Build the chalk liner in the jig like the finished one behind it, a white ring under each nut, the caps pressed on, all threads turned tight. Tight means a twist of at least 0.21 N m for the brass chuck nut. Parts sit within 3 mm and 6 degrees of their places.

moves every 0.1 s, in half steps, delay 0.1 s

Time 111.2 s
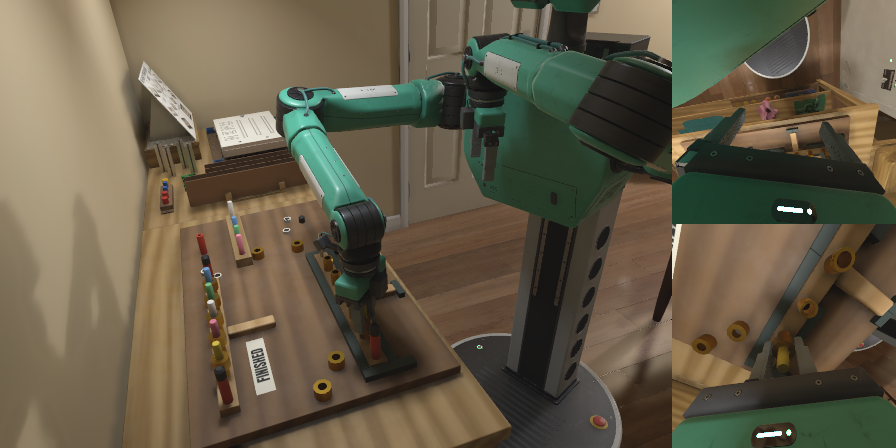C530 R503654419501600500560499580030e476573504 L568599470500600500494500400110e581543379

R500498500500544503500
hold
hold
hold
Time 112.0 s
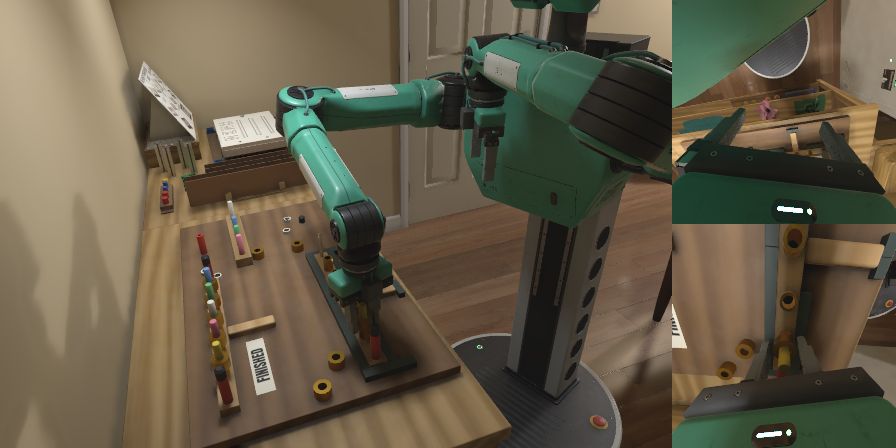C530 R502654418500600500585500553038e476573504 L567599470500600500494500400110e581543379

R502498501502474501500
R502498501502426501500
R503498500500392500500
R503498500500382500500
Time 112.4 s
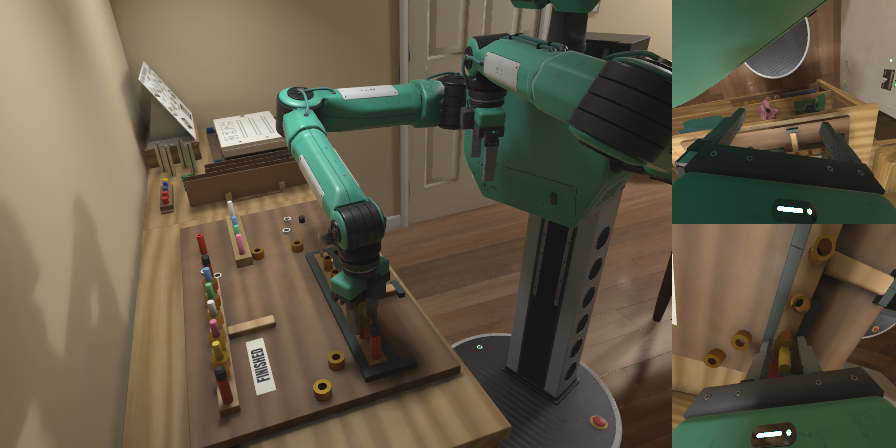C530 R502654418500600500560500580038e476573504 L567599470500600500494500400110e581543379

R502498501502380501500e500502500
R502498501502380501500
R502498501500380500500
R502498501500380500500
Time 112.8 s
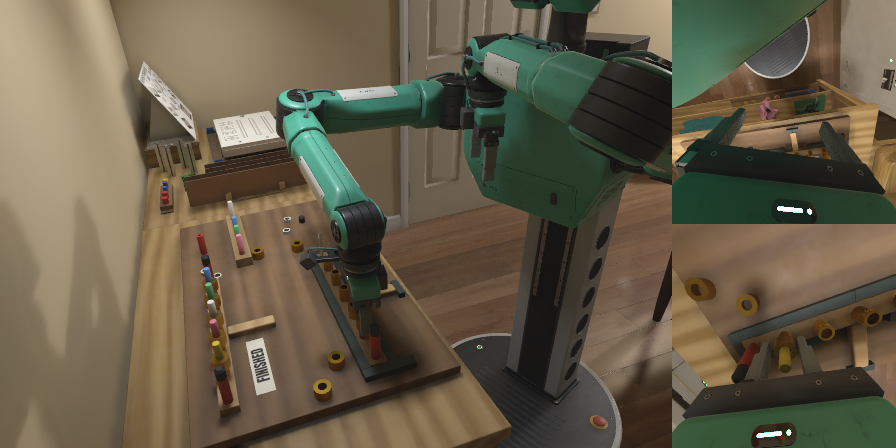C530 R503654418500600501475499597038e476574504 L567599470500600500494500400110e581543379

R502498501500380500500
R503498500500380500500e500502500
R502498501500380500500
R502498501500380500500
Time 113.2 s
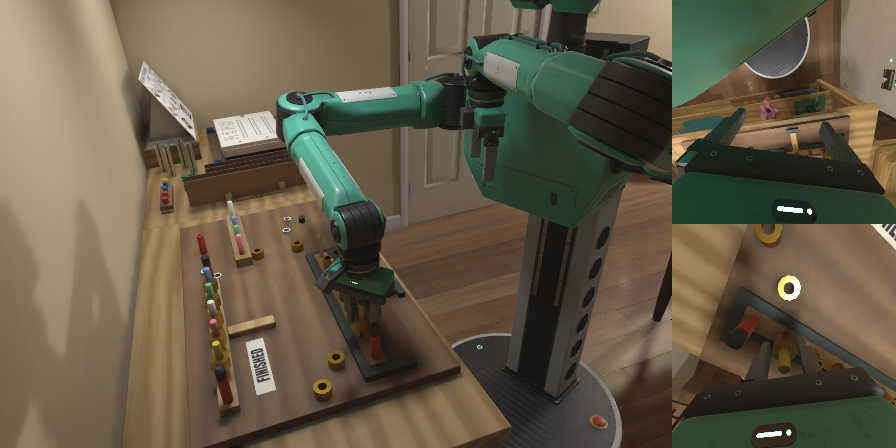C530 R502654418500600500409500541038e475576505 L567599470500600500494500400110e581544379

R502500501500380500500
R502498501500380500500
R503498500500382500500
R503498500499382502500e502498494
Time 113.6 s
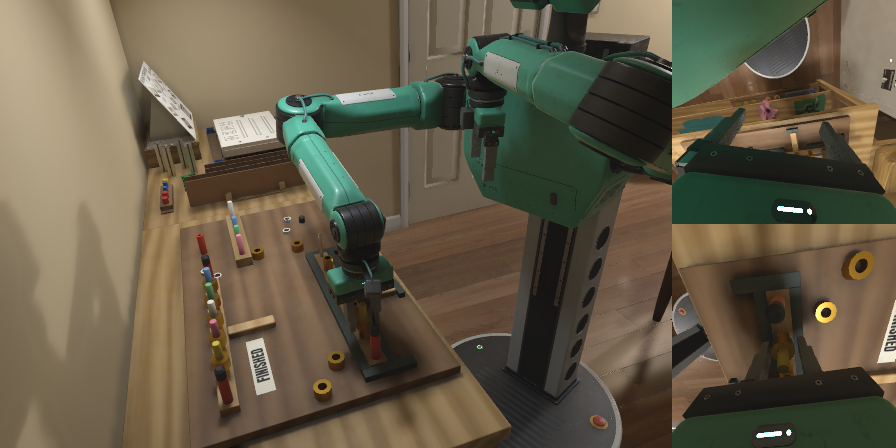C530 R502654418500600500411501454038e475578505 L567599470500600500494500400110e581544379

R503498500500380503500
R502496501502380501500
R502498501500380500500
R502498501500380500500
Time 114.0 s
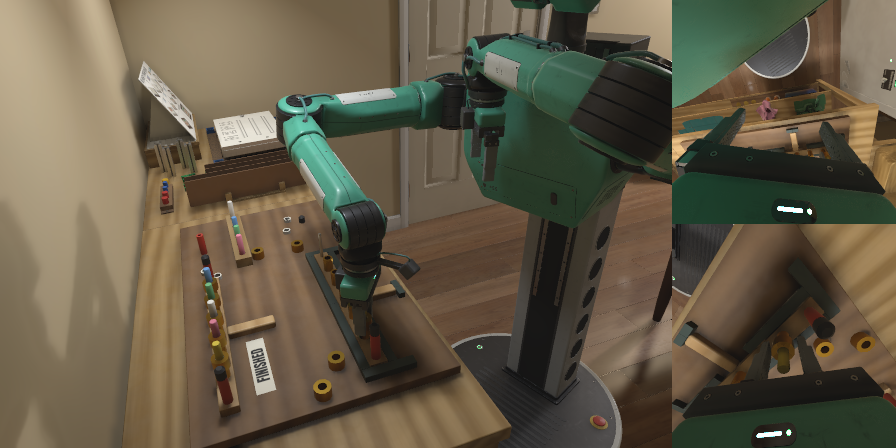C530 R502654418500600500480500402038e475578505 L568599470500600500494500400110e581543379

R502500501502392501500
R503500500502412501500
R503498500500440500482
R502498501500472500500
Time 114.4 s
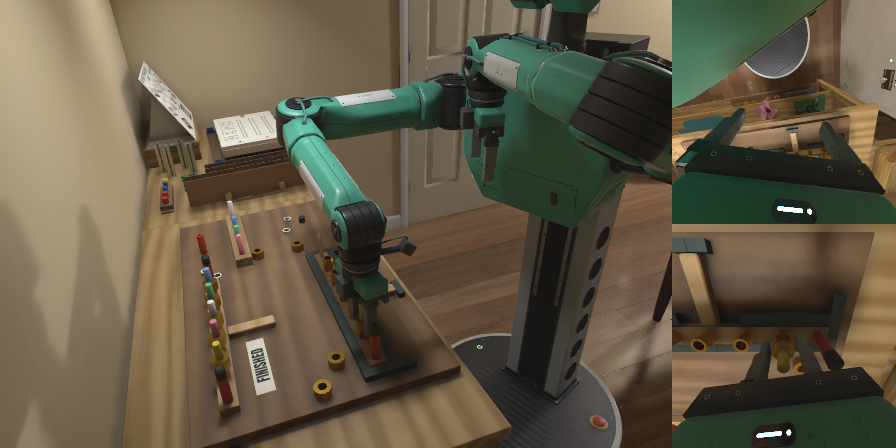C530 R502654418500600500551500414037e475579505 L567599470500600500494500400110e581543379

R503498500
hold
R503498500500528500500
R503498500500576500500e502496494
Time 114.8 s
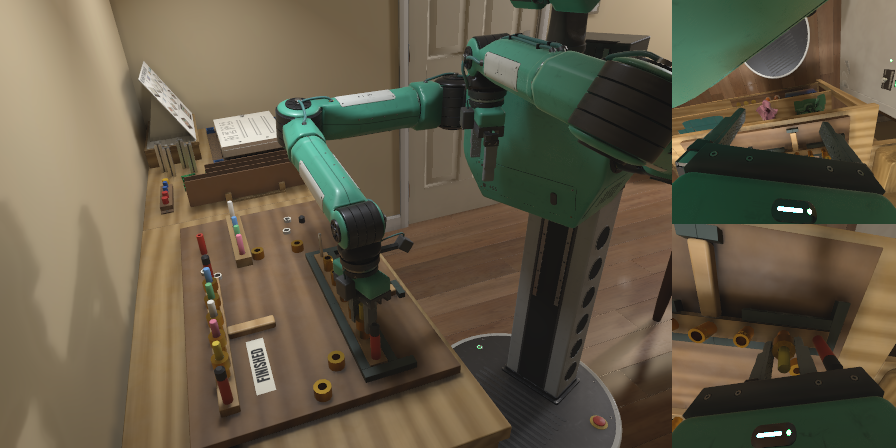C530 R502654419500600500555500417030e475579505 L567599470500600500494500400110e581543379

R503498500500608500500
R503498500498618499500
R504498498498620499500e501494498
R504498498498622499500
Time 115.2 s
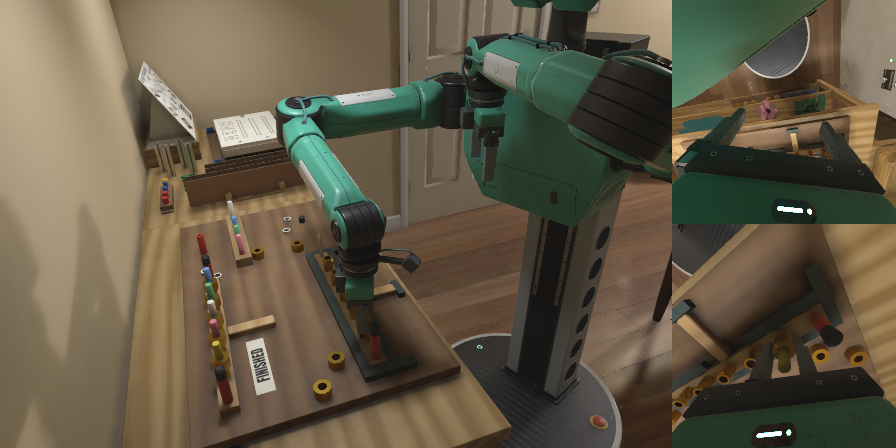C530 R502654419500600501480501402030e475579505 L567599470500600500494500400110e581543379

R503498497497620500500
R503498497497620500500
R503498497497620500500
R503498497497620500500
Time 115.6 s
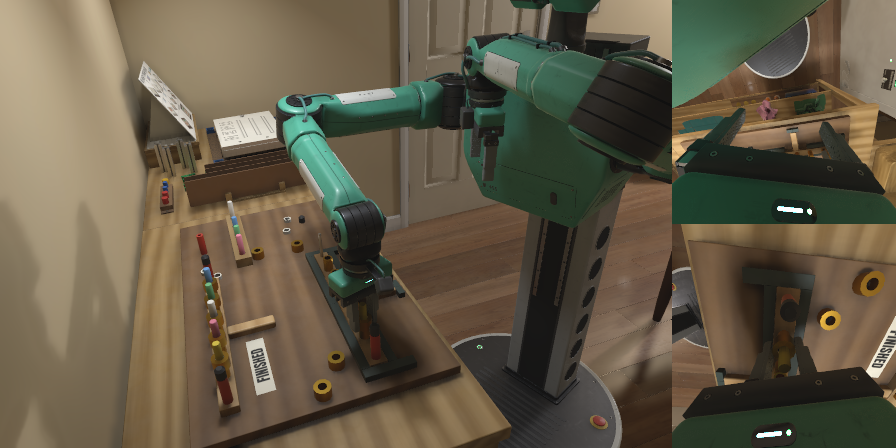C530 R502654419500600501411501455030e475578505 L567599470500600500494500400110e581543379

R501498496497620500500e501492498
R501498496497622500500
R501498496499622502500
R501498496497620503500
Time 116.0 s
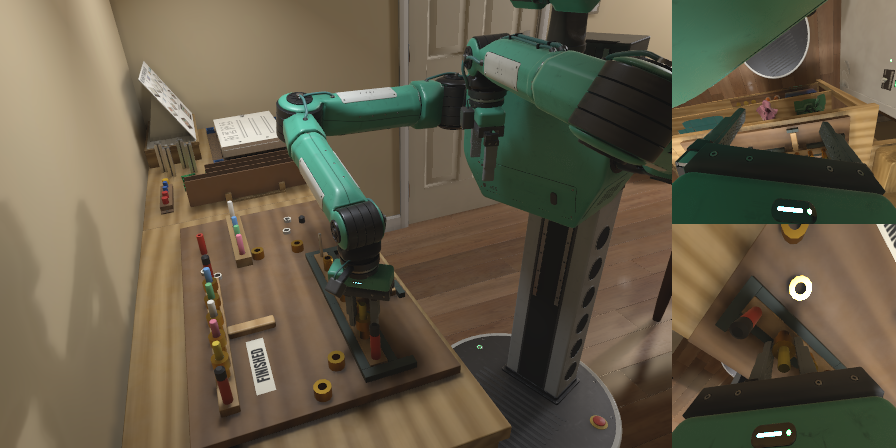C530 R503654419501600501409500542030e475576505 L567599470500600500494500400110e581544379

R500498497497620503500
R500498497499620502500
R500498497499620502500e503488497
R500498497499620502500
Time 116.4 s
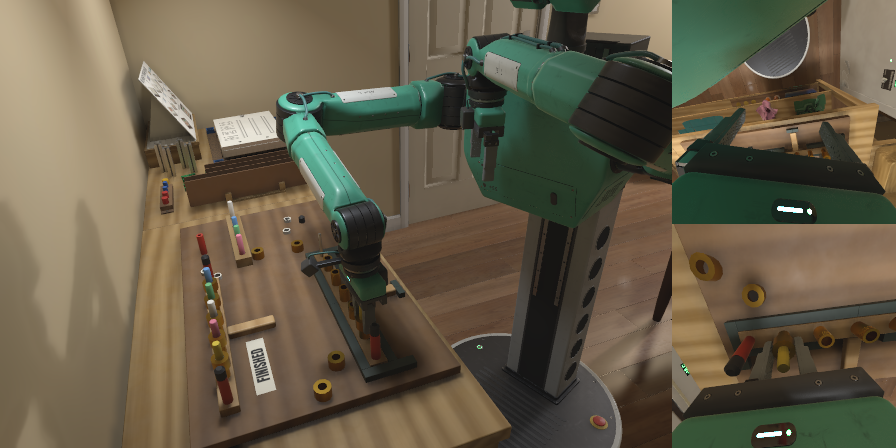C530 R503654419501600501476500597030e475576505 L567599470500600500494500400110e581544379

R500498497499620502500
R498498499499616502500
R498498499499588502500
R498498499499546502500
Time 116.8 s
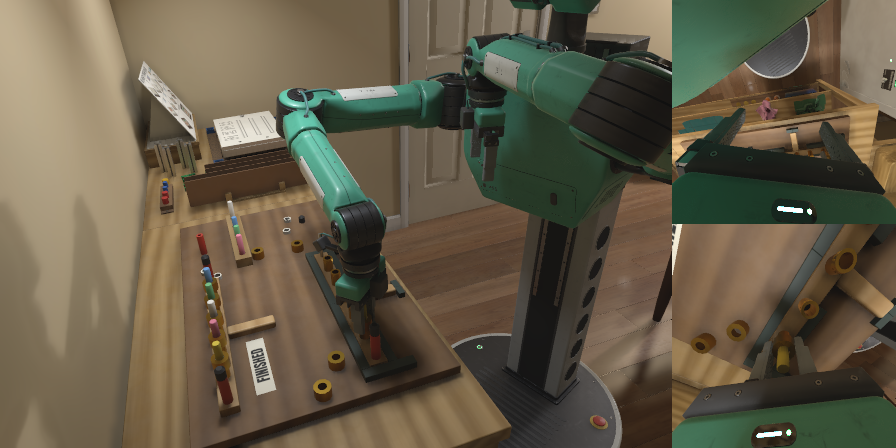C530 R503654419501600500556499583030e476574504 L567599470500600500494500400110e581544379

hold
hold
R501498498499502502510
R501498498499502502507
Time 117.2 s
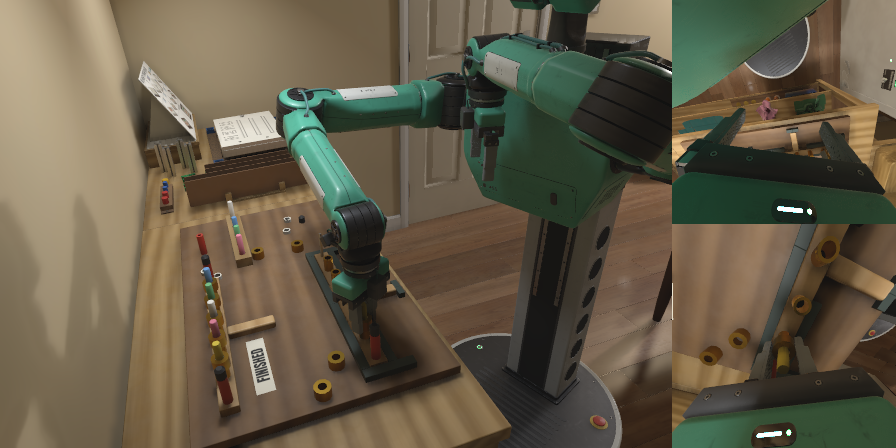C530 R503654419500600500565500576031e476574504 L567599470500600500494500400110e581544379

hold
R502498501500502500500
R502492501500500500500
R502468501500492500500
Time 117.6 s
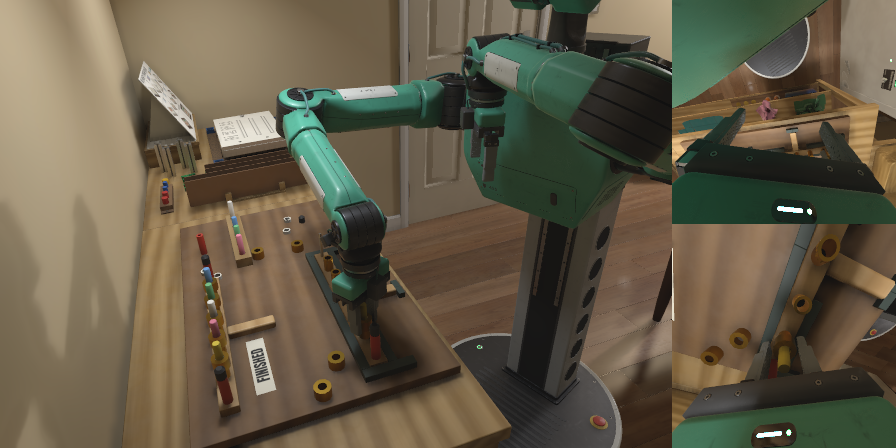C530 R503654418500600500566500575038e476574504 L567599470500600500494500400110e581544379

R500440503500480500500
R491422514500460500500
R478420526500440500495
R451434553502418501500
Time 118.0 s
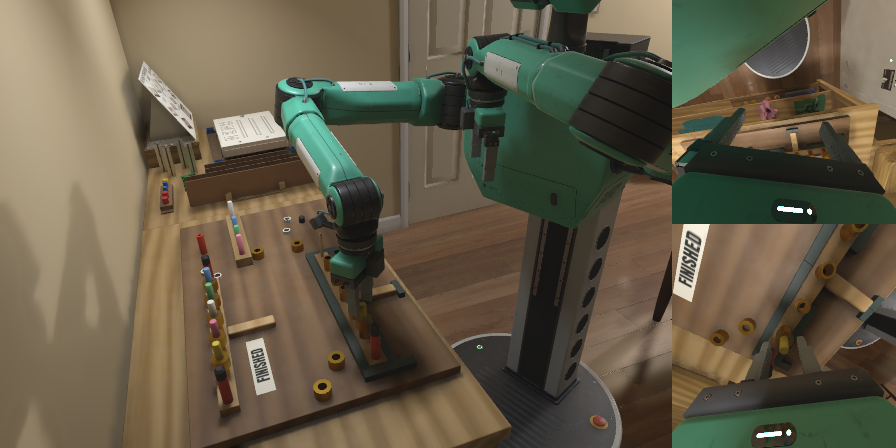C530 R501641420500600500548500588038e476569507 L568599470500600500494500400110e581544379

R425452578502402501491e476488592
R413470594500394500500e477498607
R409480599500390500500
R409490599502390501500
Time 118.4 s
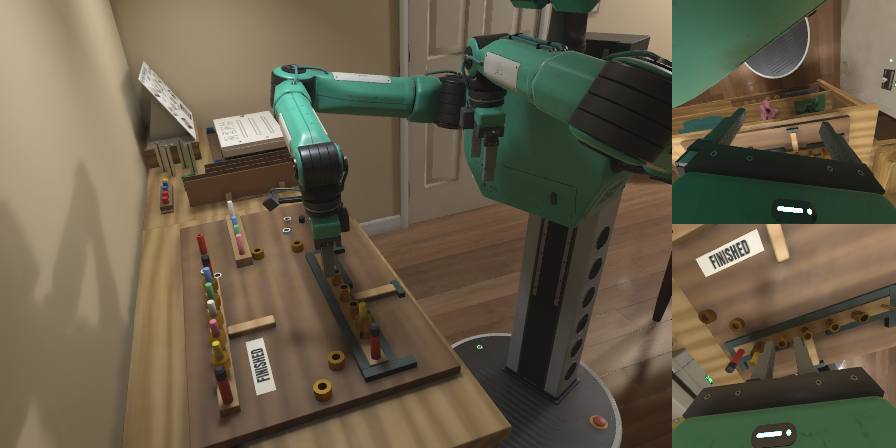C530 R485632437500600500476500597028e471565526 L567599470500600500494500400110e581543379

R409496596502392501500
R413502594502392501500
R414504592502394501500e504518586
R414506592502396501500e508516579
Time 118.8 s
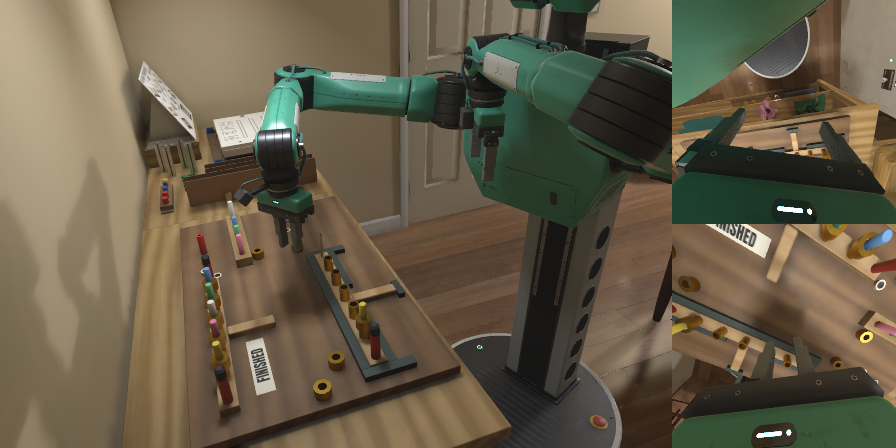C530 R465632459500600500413500550028e470570549 L567599470500600500494500400110e581543379

R414508590502396501500e512514574
R414512590502396501500e514516568
R414516590502396501500e513520557
R418522588502406501500e514518553
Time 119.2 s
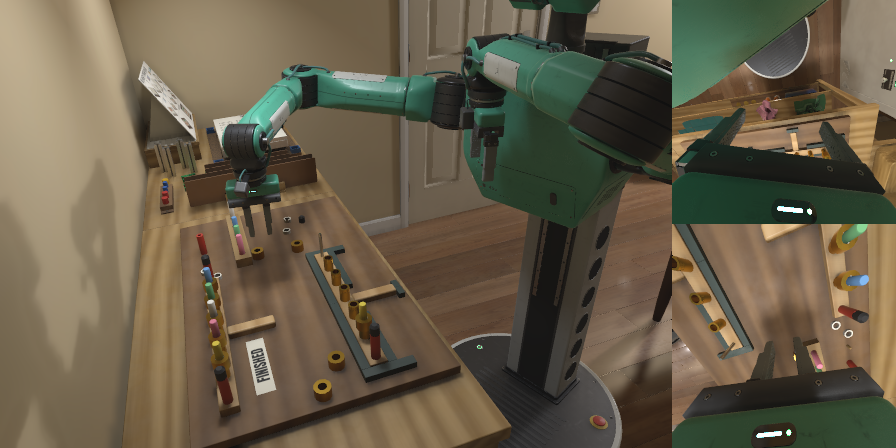C530 R446635479500600500403500475028e473573567 L567599470500600500494500400110e581544379

R420528585500422500500
R438528566500444500500
R463526539502466501500
R486518517500482503500
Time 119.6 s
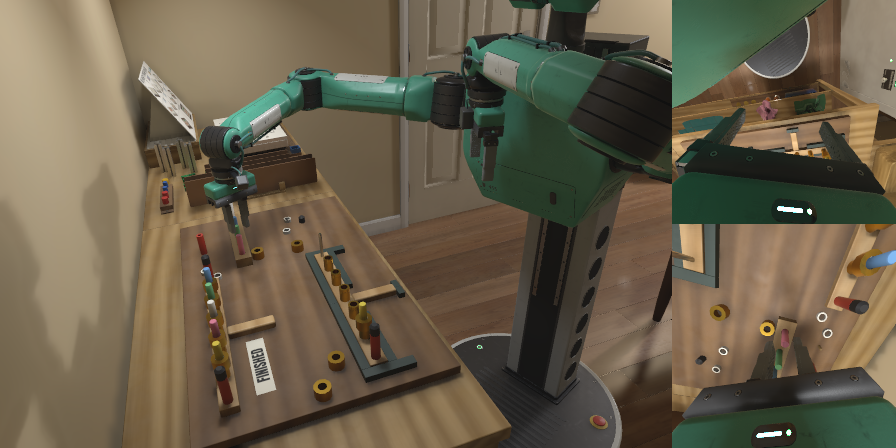C530 R430641496501600500428500431028e476577577 L567599470500600500494500400110e581544379

hold
hold
hold
hold
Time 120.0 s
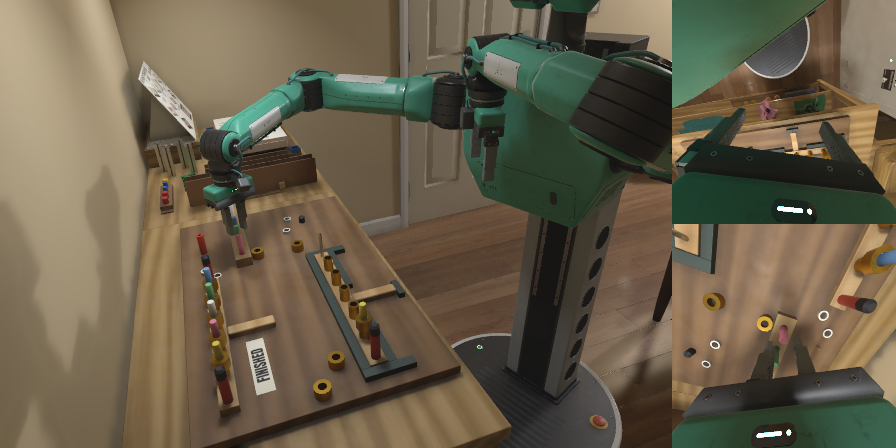C530 R429643497500600500431500427028e476578578 L567599470500600500494500400110e581544379

hold
hold
R504496498
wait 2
R504512498500496500500
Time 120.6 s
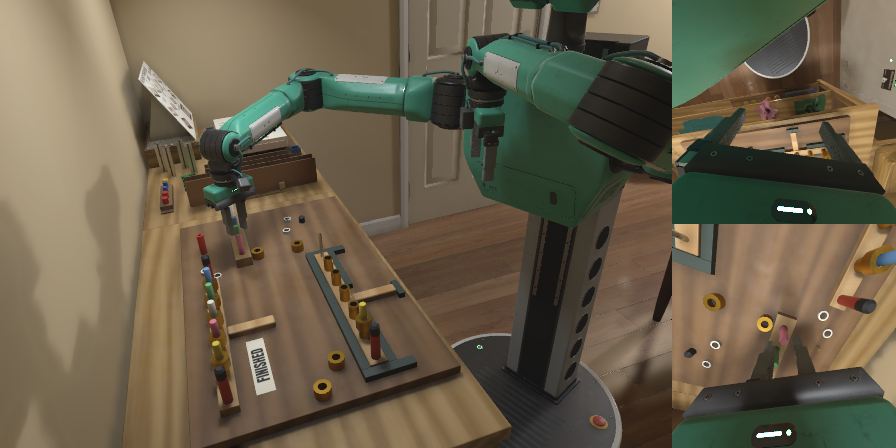C530 R429643497500600500431500427028e476578578 L567599470500600500494500400110e581544379

R504528498500494500500
R503534500500492500500
R501530498500492500500
R503520500500492500500
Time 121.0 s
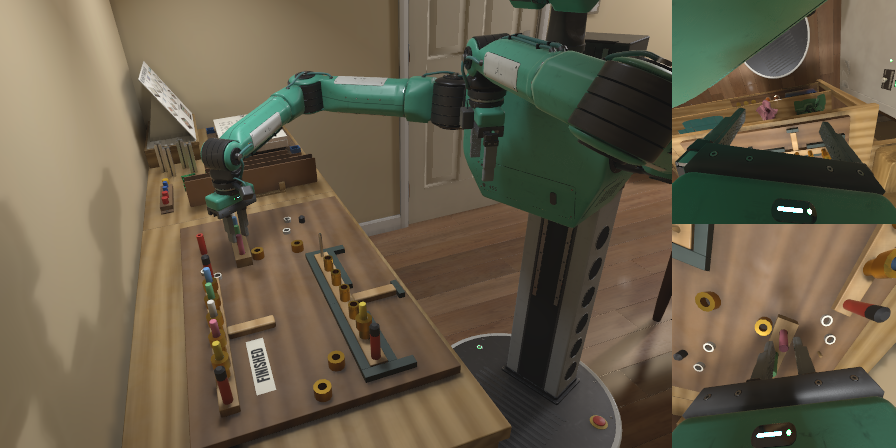C530 R429649497500600500435500424028e476580577 L567599470500600500494500400110e581544379

R503510500500492500482
R503502500
hold
hold
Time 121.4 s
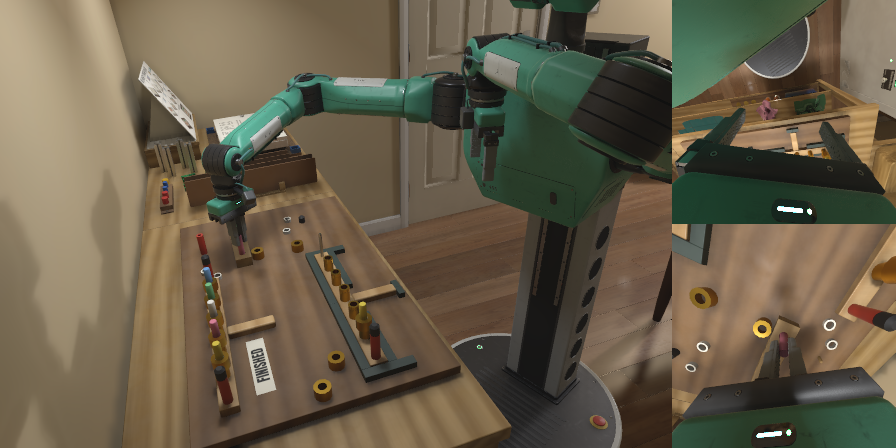C530 R430651497500600500438500421013e476581577 L567599470500600500494500400110e581544379

R503494500
R503472500500498500497
R504442498502494501497
R508410496502488501505e501470498
R516392490500480500500e501464496
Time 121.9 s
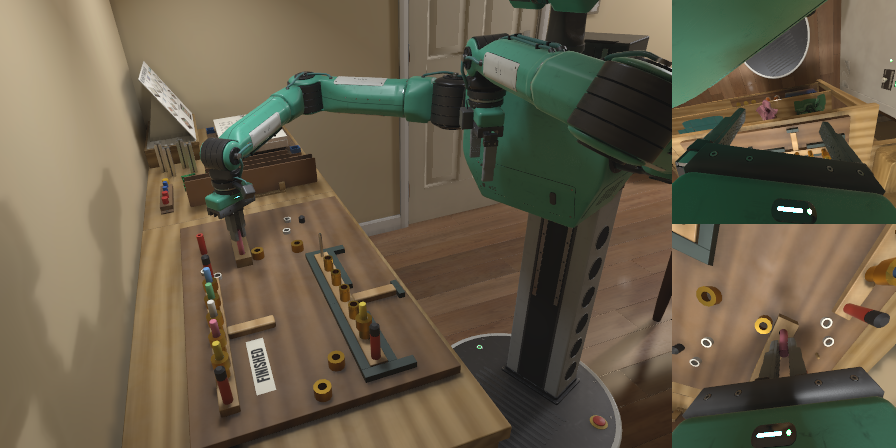C530 R429645496500600500440500420013e476580577 L567599470500600500494500400110e581544379

R538398469500474500500e497468485
R563420445500468500500e493470471
R581444429500466500500
R590464421502466501500
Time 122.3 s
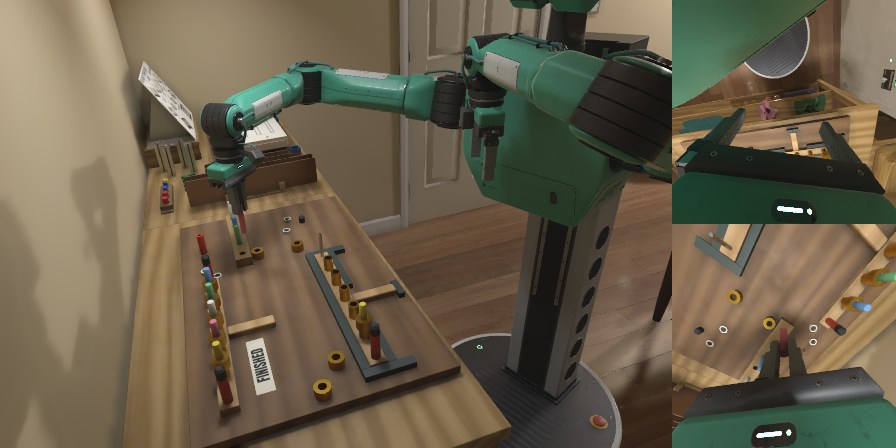C530 R437625490500600500456500410013e476572575 L567599470500600500494500400110e581544379

R594480417500466500500
R595490415501466498500
R595500415501466498500e486490429
R595504415500466500500e488490423
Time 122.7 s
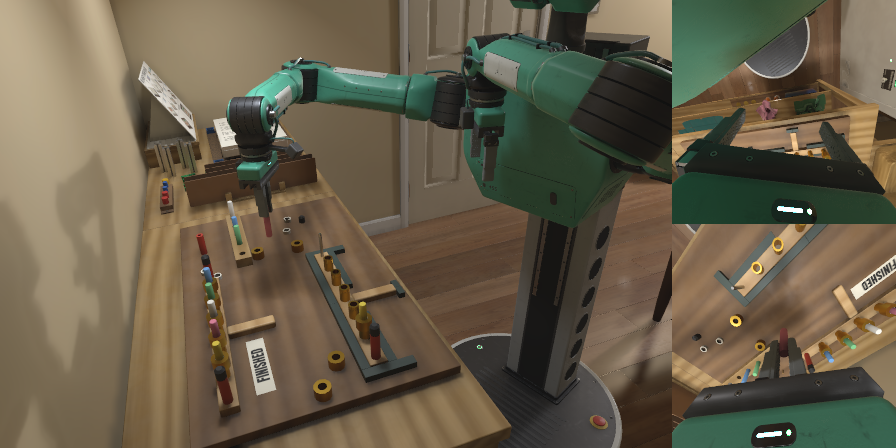C530 R456620472500600500480500402013e473569563 L567599470500600500494500400110e581544379

R595508415498466499500e491494420
R595514415498466499500e493500414
R594520417500466500500e497500409
R593526418500468500500e502502403
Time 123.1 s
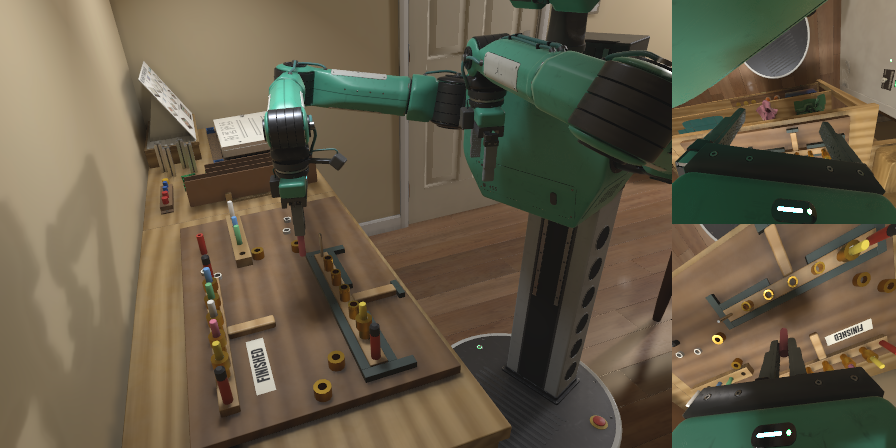C530 R476622453500600500506500400013e470567546 L567599470500600500494500400110e581543379

R588532425500472500500
R577536431500478500500
R554532453498484499500
R530528476497490500500
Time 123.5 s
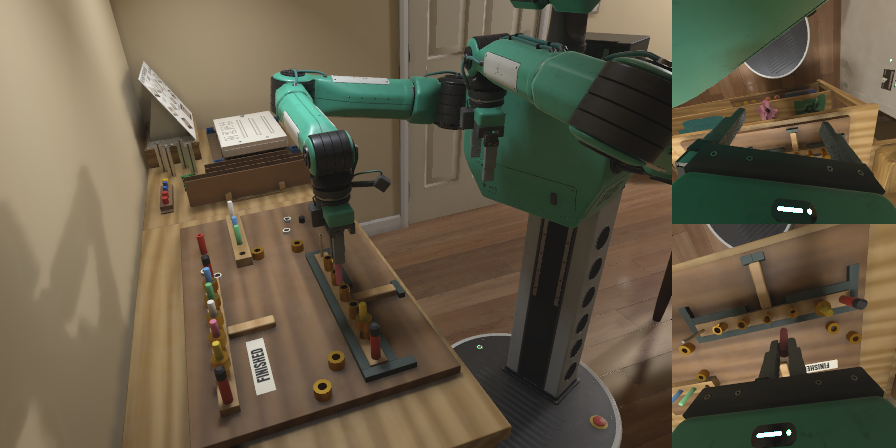C530 R494630436500600501527501404013e471569525 L567599470500600500494500400110e581543379

R512514492
R503504500500500500500
R502498501
hold
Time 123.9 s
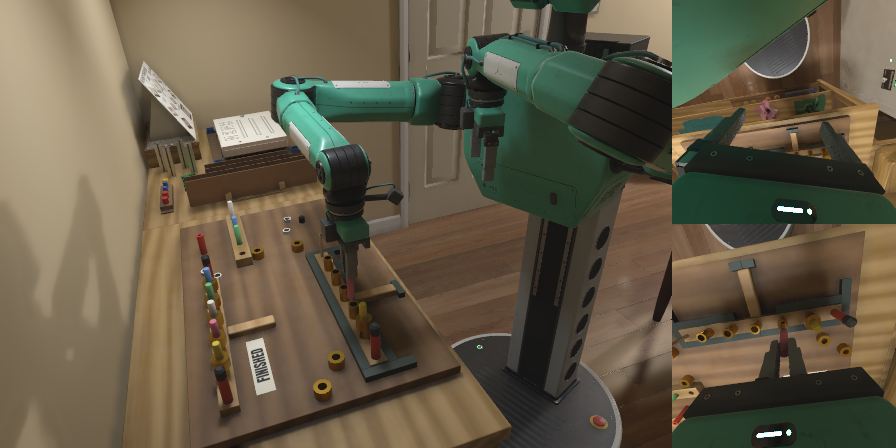C530 R497634432500600500531500405013e471571521 L567599470500600500494500400110e581543379

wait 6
R502498501
hold
hold
hold
R506510502
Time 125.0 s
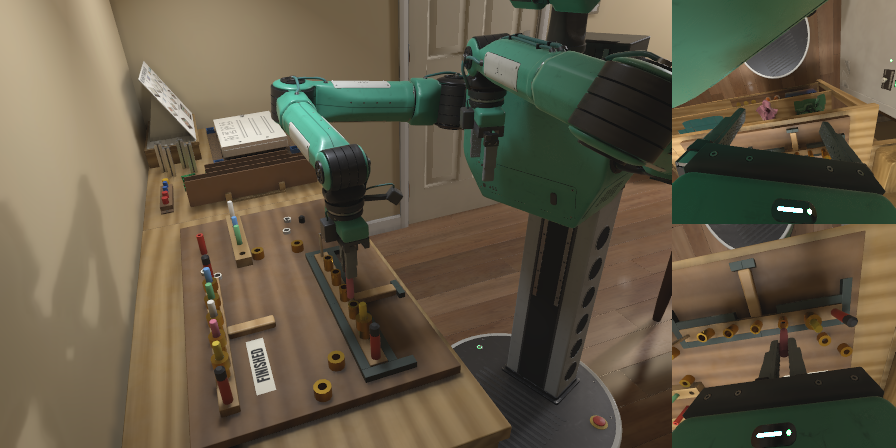C530 R497634432500600500531500405013e471571521 L567599470500600500494500400110e581544379

R507522504
R506522505
R505514504
R504512501
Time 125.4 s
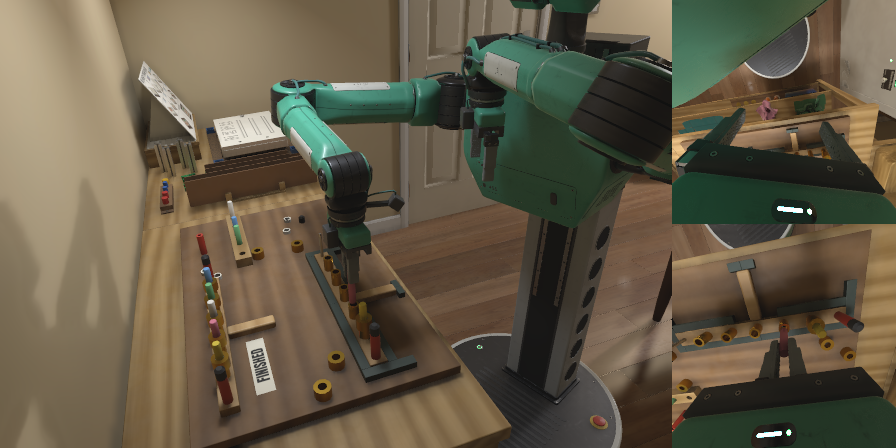C530 R498638433500600500531500405013e471573522 L567599470500600500494500400110e581544379

R503514500
R501520498
R500524500
R502524501
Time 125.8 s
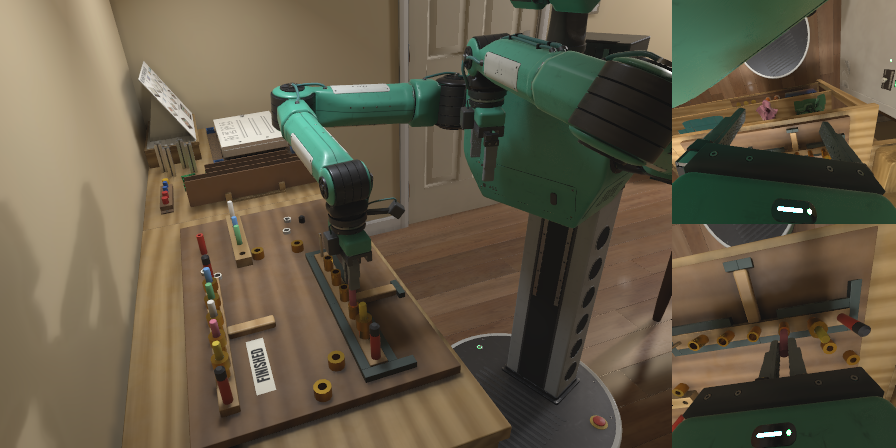C530 R498642433500600500531500405013e471575521 L567599470500600500494500400110e581543379

R503522500
R503516500
R503510500
hold
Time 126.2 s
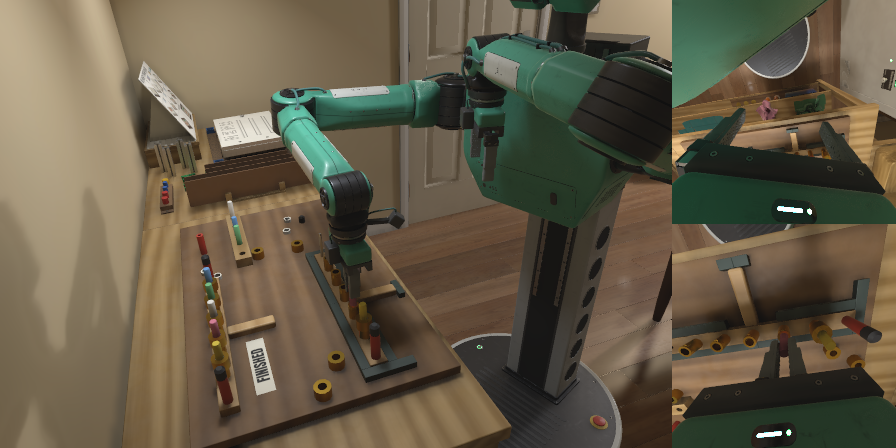C530 R498646433500600500531500405013e471577521 L567599470500600500494500400110e581544379

R502500501
hold
hold
R502500501500500500510
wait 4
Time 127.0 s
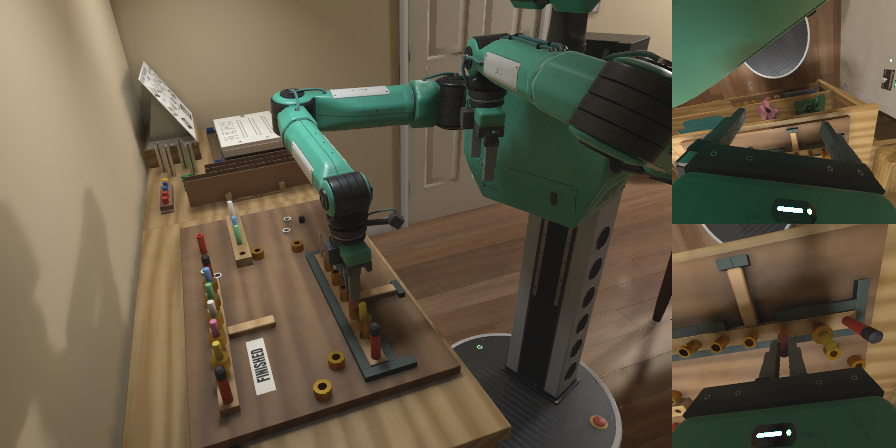C530 R498647433501600500531500405013e471578521 L567599470500600500494500400110e581544379

hold
hold
hold
R504482501
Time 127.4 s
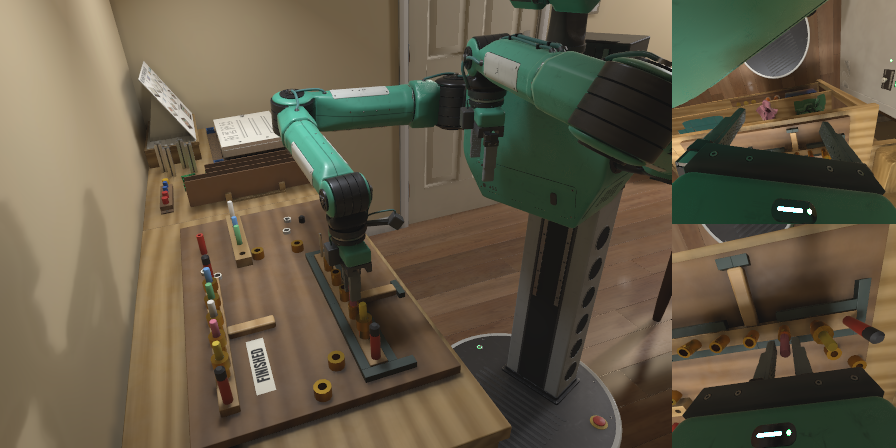C530 R498647433500600500531500405023e471578521 L567599470500600500494500400110e581544379

R504456501502502501500
R492432506502506501500e502462507
R475414515499510502500e500456526
R449416531500514500506e496462549
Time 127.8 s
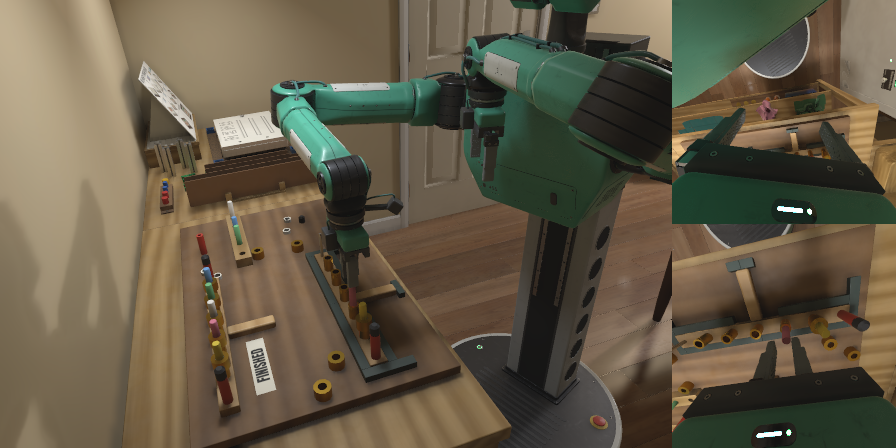C530 R497636434500600500528501404023e471573522 L567599470500600500494500400110e581543379

R422436548500518500500
R402458557500520500506
R394476560500520500500
R394488560500520500500
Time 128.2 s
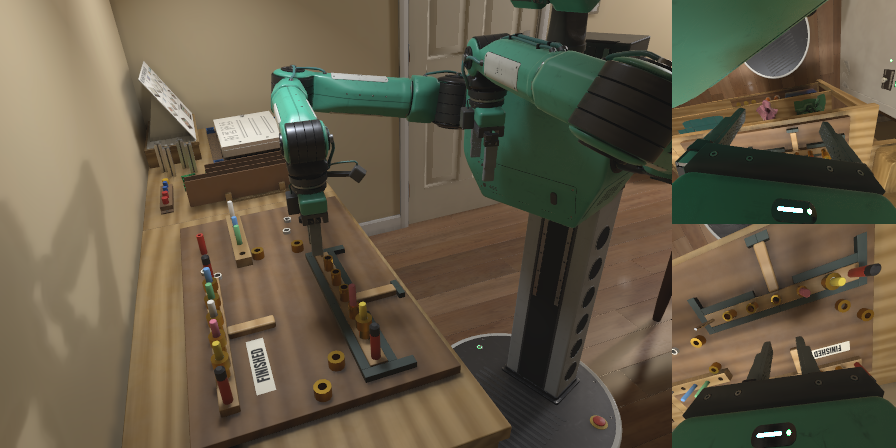C530 R478624445500600500515500401035e470568535 L567599470500600500494500400110e581543379

R394496560500520500500e500506557
R394502560500522500500e502504551
R394508560502522501500
R395514562502520501500
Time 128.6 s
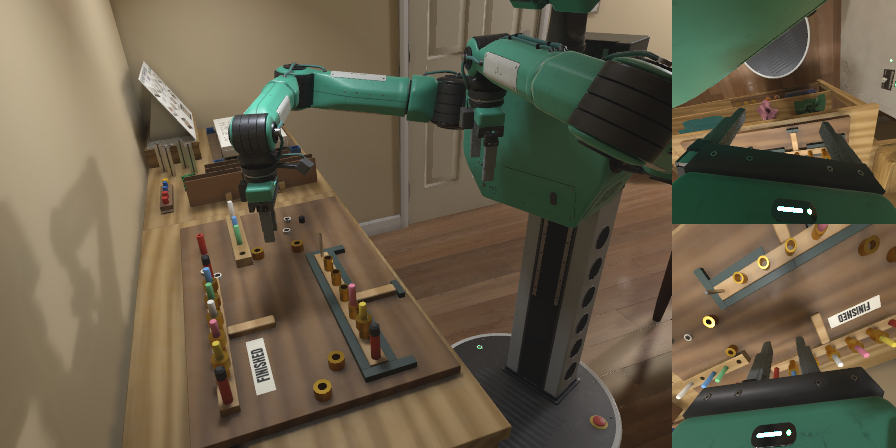C530 R455624458501600500499500400035e470569549 L567599470500600500494500400110e581544379

R395520559500520503500
R396524557499520502500
R398528558500522500500
R399534557502522501500
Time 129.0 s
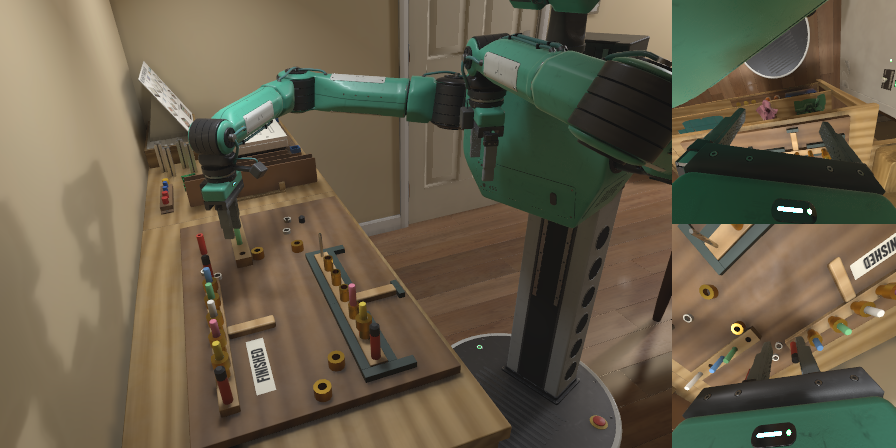C530 R432630472501600500484500401035e471573557 L567599470500600500494500400110e581544379

R400542555500520503500e496516492
R414552548499520502500
R433562538499520502500
R458576523502518501500
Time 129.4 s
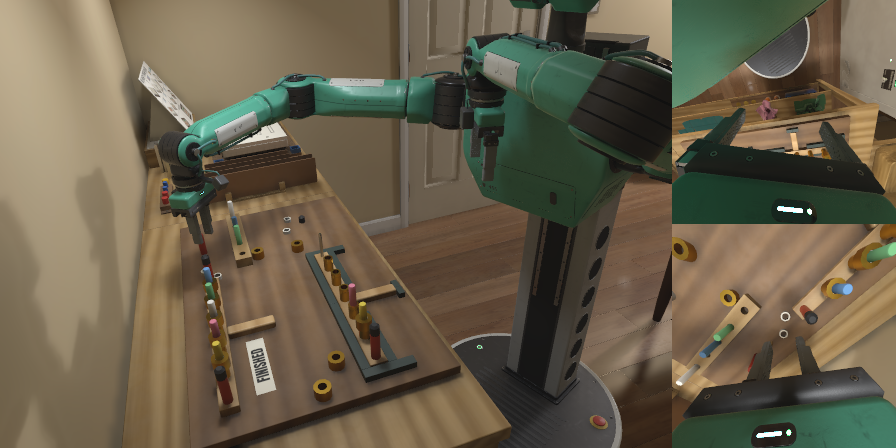C530 R411640484501600500468500405035e470577557 L567599470500600500494500400110e581543379

R485586509502516501500
R500580500500512503500
R504558498499508502500
R504532498
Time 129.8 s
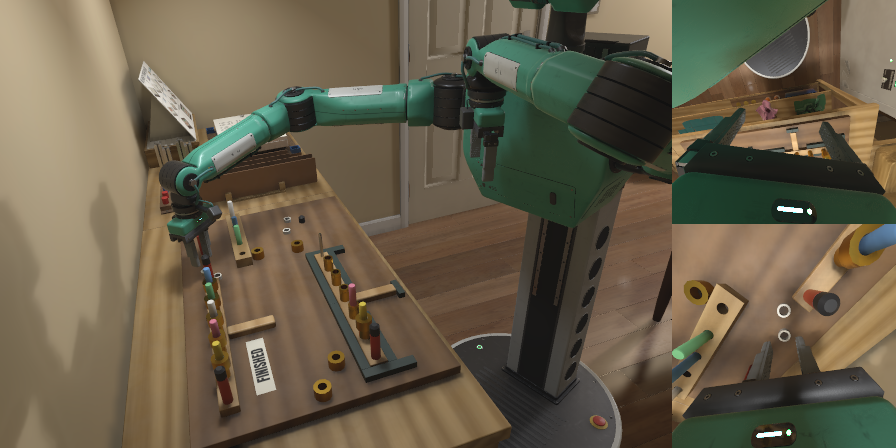C530 R407658486500600500458500409035e470585554 L567599470500600500494500400110e581543379

hold
hold
hold
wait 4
R503504500502504501500
